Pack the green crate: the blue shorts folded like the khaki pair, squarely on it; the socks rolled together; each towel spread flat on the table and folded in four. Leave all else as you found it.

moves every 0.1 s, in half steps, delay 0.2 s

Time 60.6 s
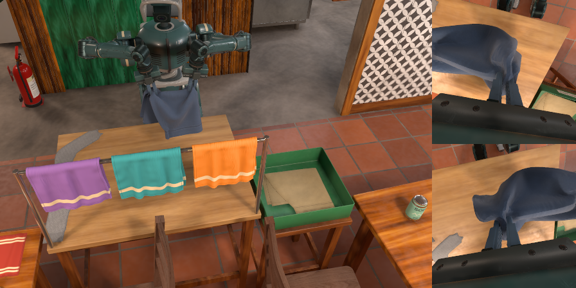C544 R438780621516599504596483523010e364740652 L481779631483598496596517523009e541747684

B500526500
B500528500
B500529501
B501531500
B501533500
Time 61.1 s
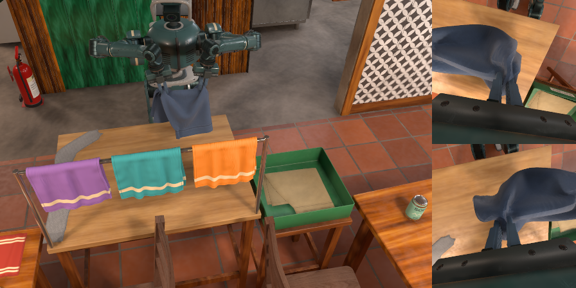C544 R451780624516599504596483523010e378740654 L494779633483598496596517523009e554747687

B501535500
B500537501
B500538501
B501539501
B501539500
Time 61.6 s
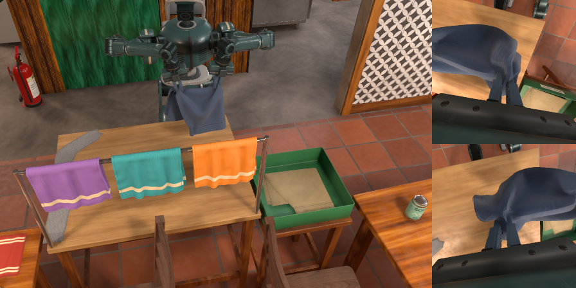C544 R469780627516599504596483523010e396740658 L512779637483598496596517523009e573747691

B501540500
B501541501
B501542501
B500542501
B500542500
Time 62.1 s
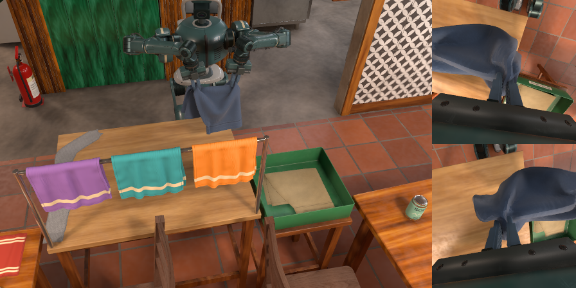C544 R489780632516599504596483523010e417740662 L532779642483598496596517523009e593747696

B501542500
B501541500
B501541501
B501541501
B501540501
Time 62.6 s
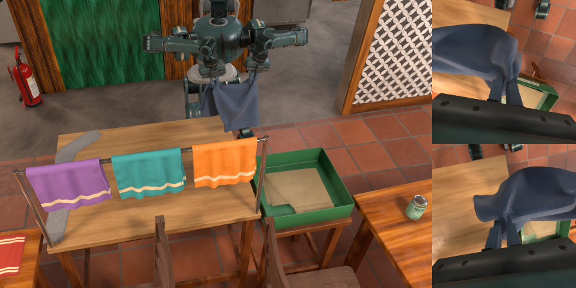C544 R511780636516599504596483524010e438740667 L554779646483598496596517523009e615747701

B501539500
B500538500
B500537500
B500535501
B501533501
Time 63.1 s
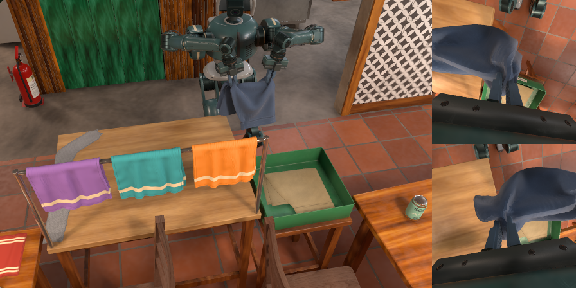C544 R531780641516599504596483524010e458740671 L574779651483598496596517524009e635747705

B501532501
B501530500
B500528500
B500526500
B500524501
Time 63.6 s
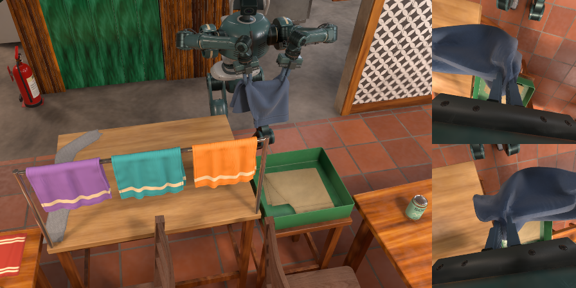C544 R548780644516599504596483524010e474740674 L591779654483598496596518524009e651747709

B501522501
B501520500
B501517500
B500514500
B500512500
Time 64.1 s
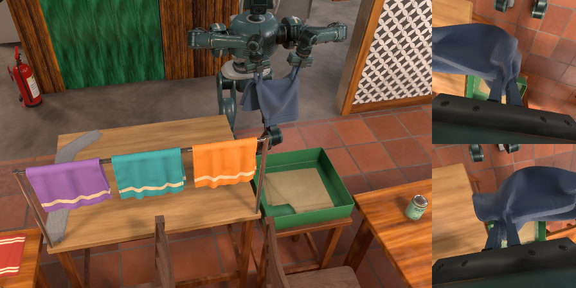C544 R560780647516599504596483524010e485740677 L602779657483598496596517524009e662747711

B500509500
B500507500
hold
B501502500
B508501500
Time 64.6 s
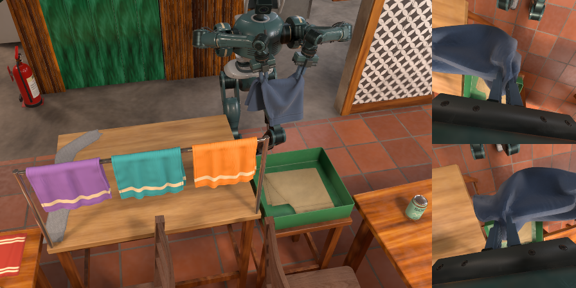C544 R565780648516599504596483524010e489740678 L607779658483598496596517524009e666747712

B520502500
B534503500
B546505500
B555506499
B561507499
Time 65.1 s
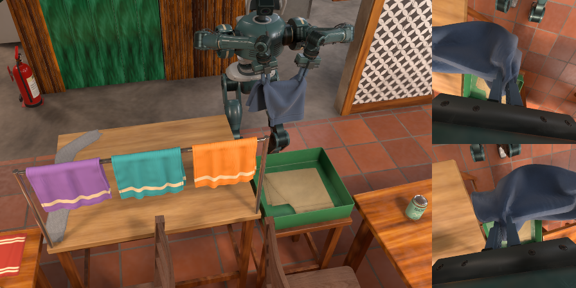C544 R568780639516599504596483524010e493740666 L610778649483598496596517524009e670747701

B565507499
B567507500
B565507500
B560506500
B553505499
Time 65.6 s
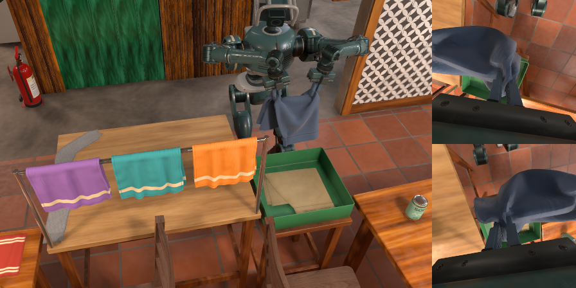C544 R579780608516599504596483524010e505740634 L622779618483598496596517524009e681747669

B544504499
B534504500
B521502500
hold
hold
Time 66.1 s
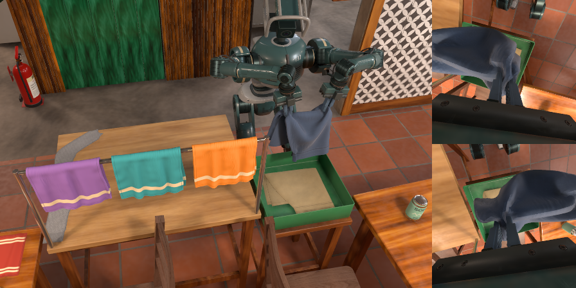C544 R587780585516599505596483524010e512740614 L629779595483598497596517524009e688747648

hold
hold
hold
hold
hold
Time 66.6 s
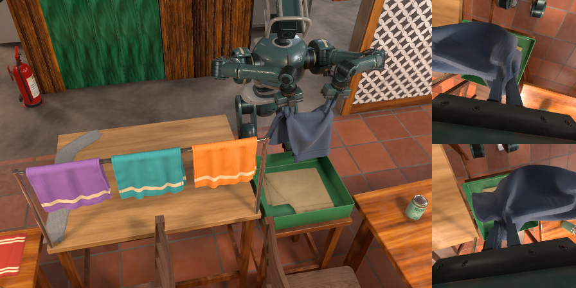C544 R587780584516599504596483524010e511740614 L629779595483598496596517524009e688747648

hold
hold
hold
hold
hold
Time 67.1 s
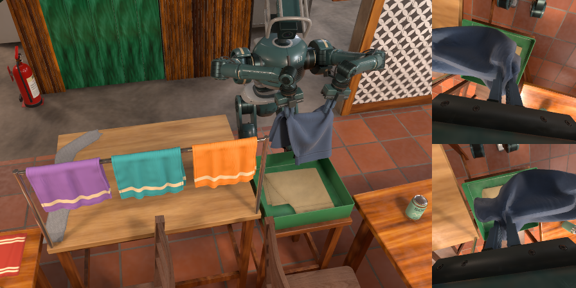C544 R587780584516599504596483524010e511740614 L629779594483598496596517524009e688747648

hold
hold
hold
hold
hold
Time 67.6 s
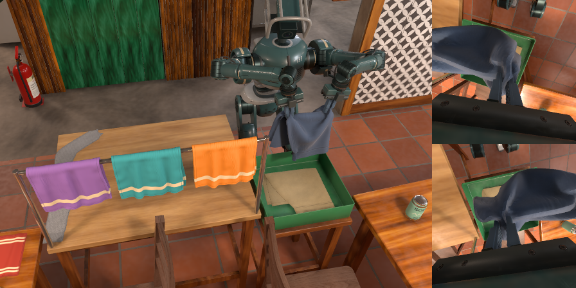C544 R587780584516599504596483524010e511740614 L629779594483598496596517524009e688747648

hold
hold
hold
hold
hold
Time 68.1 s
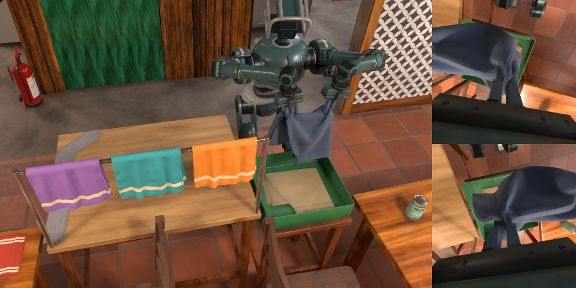C544 R587780584516599504596483524010e511740614 L629779594483598496596517524009e688747648

hold
hold
hold
hold
hold
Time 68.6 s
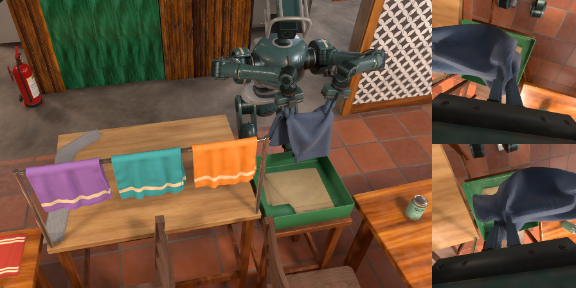C544 R587780584516599504596483524010e511740614 L629779594483598496596517524009e688747648

hold
hold
hold
hold
hold
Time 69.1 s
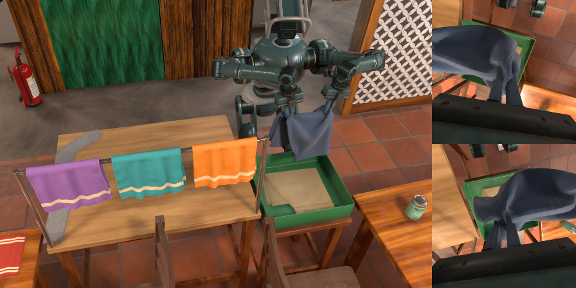C544 R587780584516599504596483524010e511740614 L629779594483598496596517524009e688747648

hold
hold
hold
hold
hold
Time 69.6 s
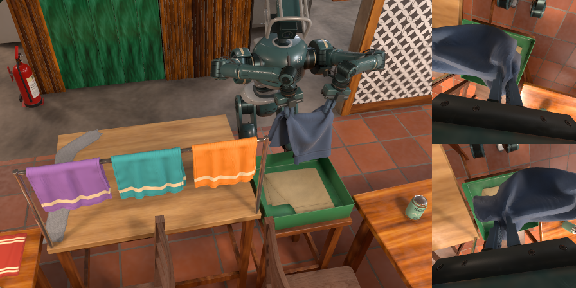C544 R587780584516599504596483524010e511740614 L629779594483598496596517524009e688747648

hold
hold
hold
hold
hold
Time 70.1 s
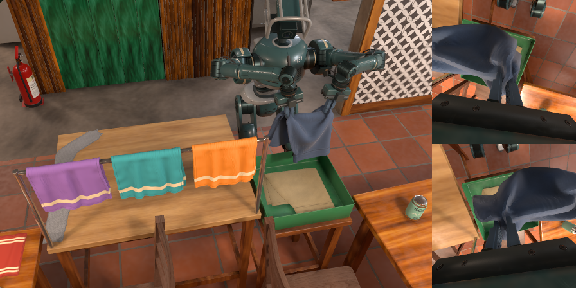C544 R587780584516599504596483524010e511740614 L629779594483598496596517524009e688747648

hold
hold
hold
hold
hold
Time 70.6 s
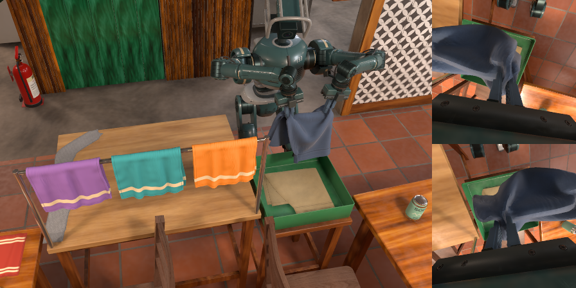C544 R587780584516599504596483524010e511740614 L629779594483598496596517524009e688747648

hold
hold
hold
hold
hold
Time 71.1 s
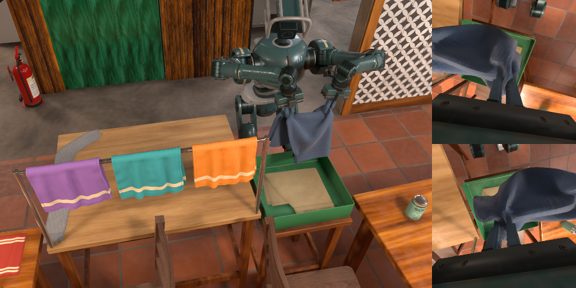C544 R587780584516599504596483524010e511740614 L629779594483598496596517524009e688747648

hold
hold
hold
hold
hold
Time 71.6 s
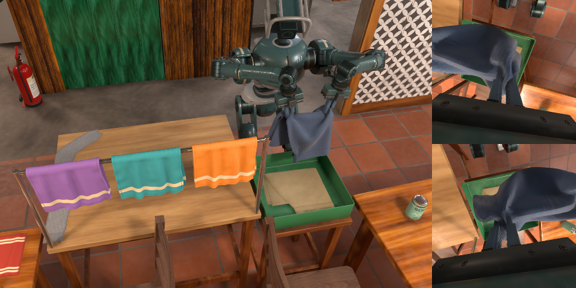C544 R587780584516599504596483524010e511740614 L629779594483598496596517524009e688747648

hold
hold
hold
hold
hold
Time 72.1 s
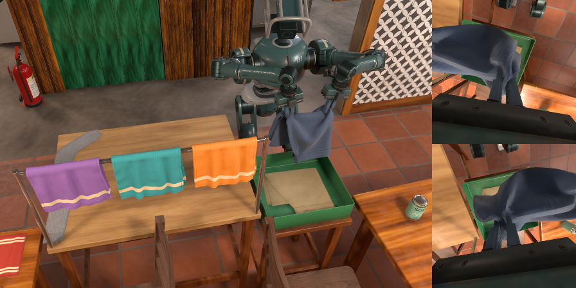C544 R587780584516599504596483524010e511740614 L629779594483598496596517524009e688747648

hold
hold
hold
hold
hold
hold
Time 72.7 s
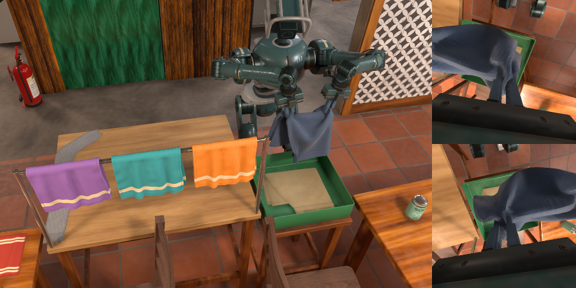C544 R587780584516599504596483524010e511740614 L629779594483598496596517524009e688747648

hold
hold
hold
R503502483494500499500 L503502483494500499500
R506506464489500498500 L508506465488500496500
R510512442481500497500 L512514443481500494500
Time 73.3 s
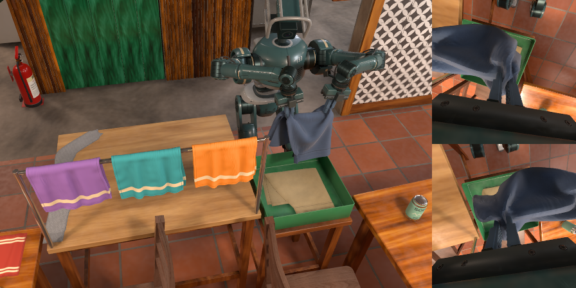C544 R587780583516599503596483524010e512740614 L630779593483598495596518523009e688747648

R513516428475500496500 L515518426475500493500
R513518420471502493500 L517518420473500492500
R514520419471502493500 L517518420471502493500
R516520421471500493500e511508492 L516520421471502493500
R517520423472500495500 L517522423471500493500
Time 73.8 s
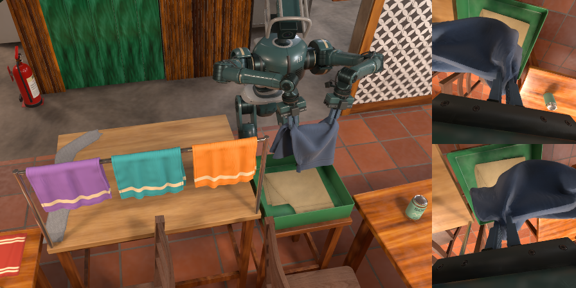C544 R590784565521596482595484526010e514743612 L633783575489596475597516519009e685749645

R514520422472502495500 L515522424473500492500
R515522424472502495500 L515522424473500492500
R515524424472500495500 L513522425473500492500
R513524425472500495500 L515524426473500492500
R515526426474500494500 L515526426474500494500e486516488
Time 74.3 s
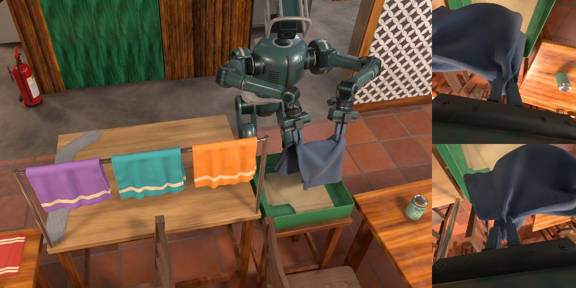C544 R594791545525588460595487529010e519747609 L638789555495588453598514516009e683754641

R515526426474500494500 L515528426474500494500
R515528426474500494500 L516528428474498494500
R514530429474500494500 L514530429474498494500
R514532429474502494500e528524488 L514532429474500494500
R514530432475502496500 L512532433474500494500
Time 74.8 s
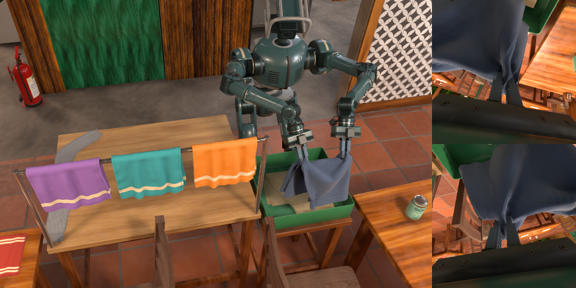C544 R599798526529575441594489532010e524755605 L642797536501575434598511514009e678760637

R513524445478500496500 L511528446478500496500
R510518462483500497500 L507518461483500497500
R502508479 L503508481
L501502494
R500498500
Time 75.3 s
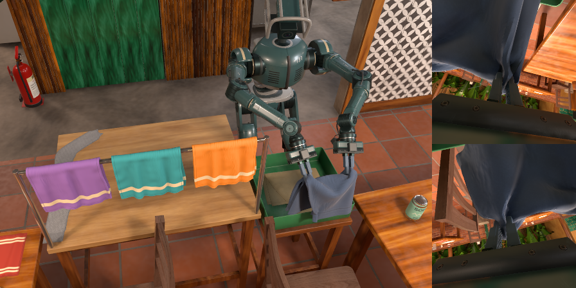C544 R601804513531564430594491533010e530760603 L644803523503564423599509512009e674767634

hold
L500498500
hold
hold
hold
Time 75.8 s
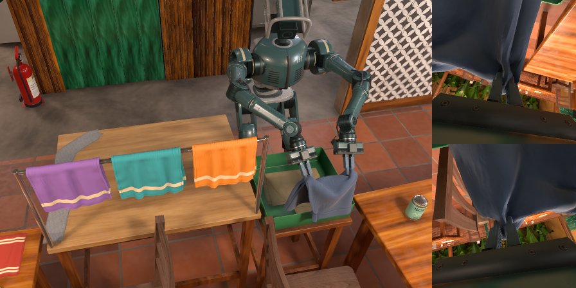C544 R601804513531564430594491533010e530760603 L645803523503564423599509512009e674767634

hold
hold
hold
hold
hold
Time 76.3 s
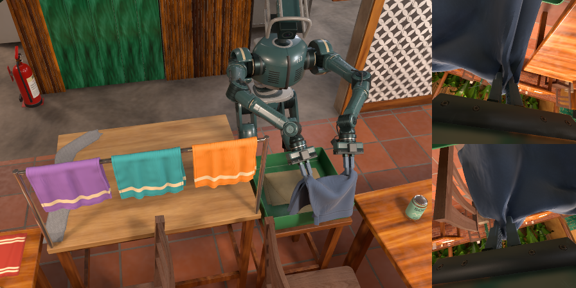C544 R601804513531564430594491533010e530760603 L644803523503564423599509512009e674767634

hold
hold
hold
hold
hold
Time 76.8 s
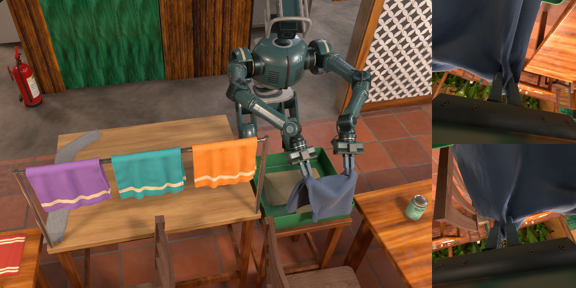C544 R601804513531564430594491533010e530760603 L644803523503564423599509512009e674767634

hold
hold
hold
hold
hold
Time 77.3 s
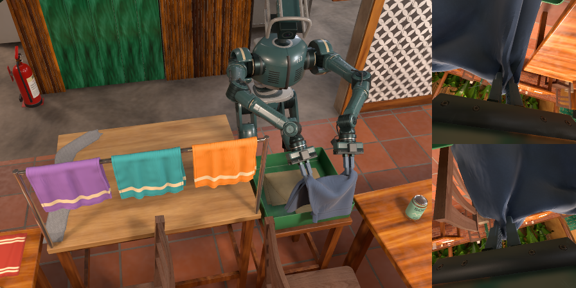C544 R601804513531564430594491533010e530760603 L644803523503564423599509512009e674767634

hold
hold
hold
hold
hold
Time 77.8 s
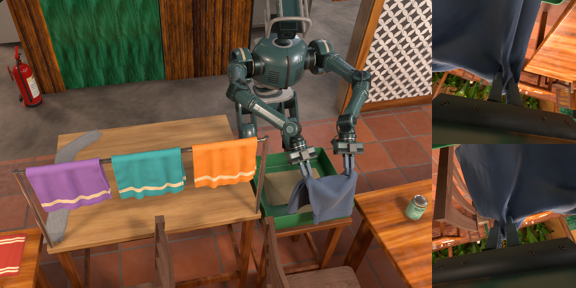C544 R601804513531564430594491533010e530760603 L644803523503564423599509512009e674767634

hold
hold
hold
hold
hold
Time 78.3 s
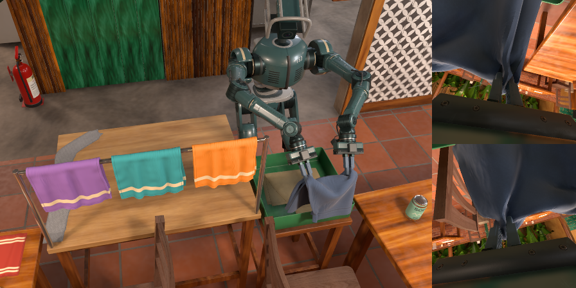C544 R601804513531564430594491533010e530760603 L644803523503564423599509512009e674767634

hold
hold
hold
hold
hold
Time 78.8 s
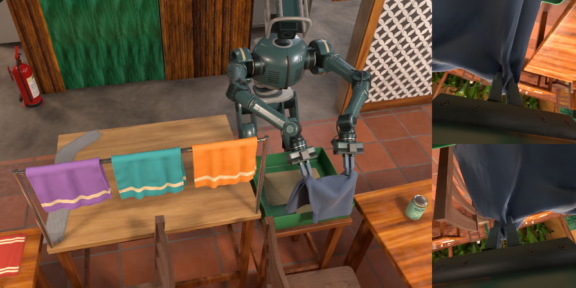C544 R601804513531564430594491533010e530760603 L644803523503564423599509512009e674767634

hold
hold
hold
hold
R500510500 L500510500
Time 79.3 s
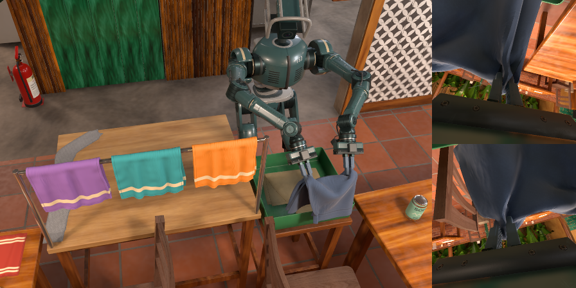C544 R601804513531564430594491533010e530760603 L644803523503564423599509512009e674767634

R500524500497500500500 L500524500497498500500
R501540502 L500538503
R500548503496500498500 L500546503496500498500
R499550506 L501550504
R499550506496500501500 L499552506497500500500
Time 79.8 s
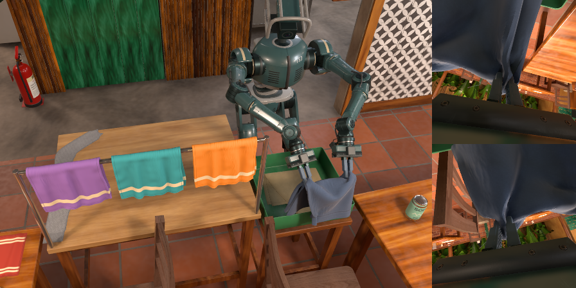C544 R601811513531563428594491533010e530763602 L644810523504562422599509512009e674770634

R500548507496500501500 L499548508496500501500
R498548511 L496548512
R495546518496500498500 L495546518497500500500
R494544523 L493546525496500498500
R493546529497500500500 L493544532
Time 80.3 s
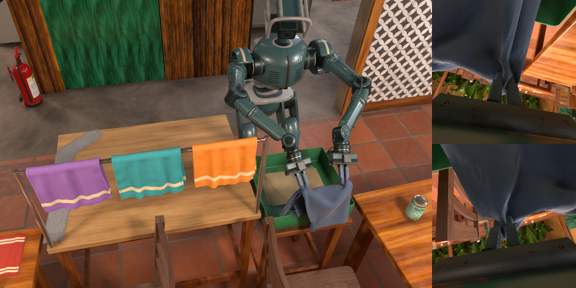C544 R601824516531560426594492533010e528769602 L644823526504560420599509512009e677775634

R493542532497500500500 L492542535
R492540535 L492538535
R492536535 L492538535
R492534537503500500500 L492536537
R491532540 L491534540503500500500
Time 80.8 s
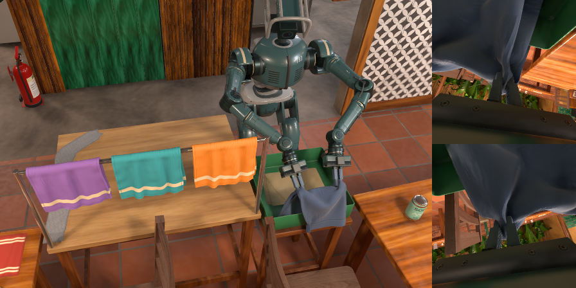C544 R599835524532558425594492533010e522775602 L642834534505559419599508512009e681780636

R490532541504500502500 L491532543506500501500
R489532544 L491530543
R489530544506500501500 L489528544503500500500
R490530546 L489528547504500502500
R490528546503500500500 L490528548506500501500
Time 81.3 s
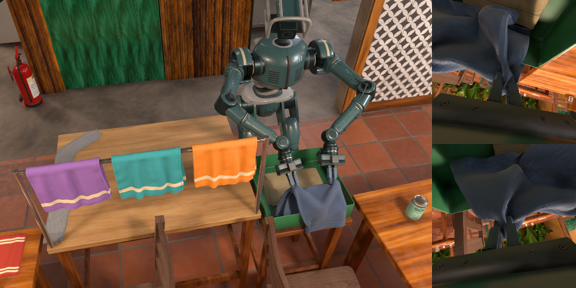C544 R596844535531561427594491533010e517778603 L639842545505561421599508513009e686784639

R490526548503500500500e483504504 L490526548
R490526548506500501500e486504505 L489526547506500501500e509504506
R489524547507500503500 L489526547506500501500
R489526547507500503500 L489522547506500501500
R489526547507500503500 L488526550508500501500
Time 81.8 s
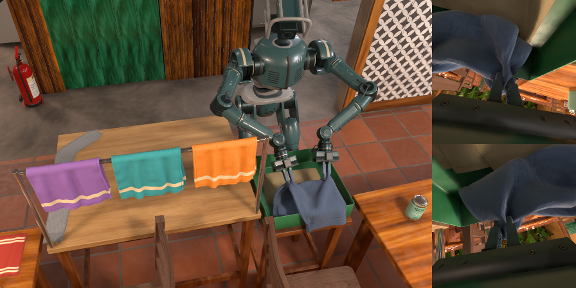C544 R593850547530564430594491533010e512781604 L636849557504564423599509513009e689786642

R490524548508500501500 L490522548508500501500
R490522548508500501500 L488522550508498501500
R490522548507500503500 L488520550508498501500
R488522550507502503500 L488520550508500501500
R488522550509502503500 L490520548508500501500
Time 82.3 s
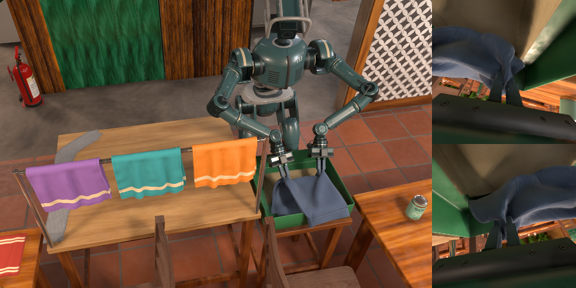C544 R590857559529569434594491532010e509783605 L633855570504569428599509514009e691789644

R491520550509500503500 L488522550510500500500
R489522551509500503500 L489522551512498499500
R488522550512500504500e498500501 L489522551513498501500
R488522550515502504500 L489522551514498502500
R489522551518502505500 L489522551517500503500
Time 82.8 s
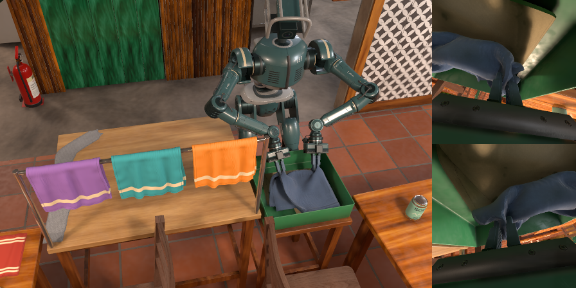C544 R587862573526576440595491530010e507785606 L630861583504576435598509516009e692791645

R489524554519500506500 L488522552519500503500
R488520550518500505500 L487520551519500503500
R490516541515500504500 L490516541516498501500
R492512530511500505500 L493512532511500502500
R497506517507500503500 L497506517506500501500
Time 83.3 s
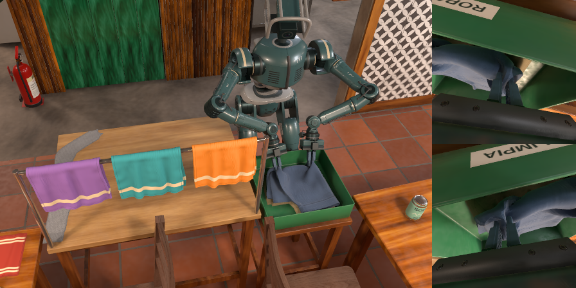C544 R584868585523585452595491528010e506785606 L627866595502585447598509518009e693792645

R500502507
L500500500
hold
hold
R500508500505502504500 L500508500507500500500
R500518497512502506504 L500518500514500500505
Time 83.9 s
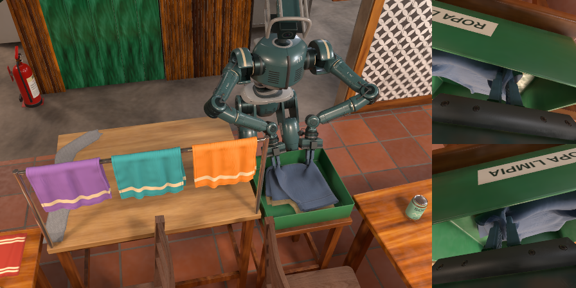C544 R584868587522586454596491528010e506785606 L627867597501586449598509518009e693793646

R500520497517502507500 L500520500520498501500
R499518498519502509511 L501518502522498500512
R493512500515502507500 L507512503519498499500
R487506499509502506517 L511506502512498499518
R483502497503502505500 L517502503505500497500
